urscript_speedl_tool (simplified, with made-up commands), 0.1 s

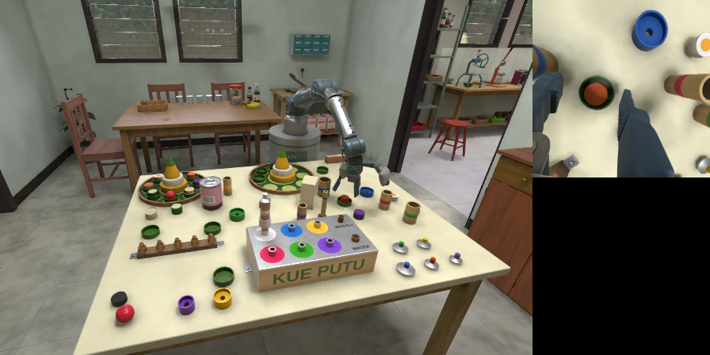R 411 628 1100, 22 96 18, 85 -10 -52, 81. Base. Camera 694, 1 45 89, 100 -1 0

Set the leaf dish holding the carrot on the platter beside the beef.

speedl(in_tool([-0.021, -0.004, 0.064, -0.02, -0.03, -0.01]), a=5)
rq_move(25)
set_base([0.000, 0.000, 0.00])
